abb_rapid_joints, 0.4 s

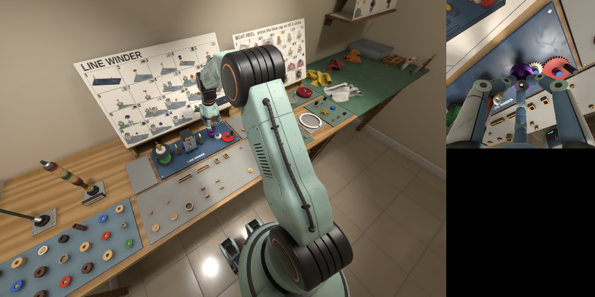R joints 8 37 79 2 55 145, 563 -84 84, 0 1 -100, -90 -43 0, 21, tips 0 -16 146, 17 10 146, -16 10 146. Torso joints 246. Base. Camera 36 171 669, 51 -32 -80, -53 -85 0
MoveAbsJ [8.5,37.4,78.6,2.0,55.1,145.1], vmax, fine, tool0;
g_MoveTo 20.5;
Set_thumb [0.0,-16.5,146.1];
Set_index [16.6,10.0,145.8];
Set_middle [-16.1,9.9,145.7];
Set_torso [245.8];
Set_base [0.0,0.0,0.0];

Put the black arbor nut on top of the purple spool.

MoveAbsJ [8.5,37.4,78.6,2.1,55.1,162.5], vmax, fine, tool0;
g_MoveTo 5.4;
Set_thumb [0.0,-8.4,142.5];
Set_index [6.3,4.6,141.0];
Set_middle [-6.3,4.5,140.8];
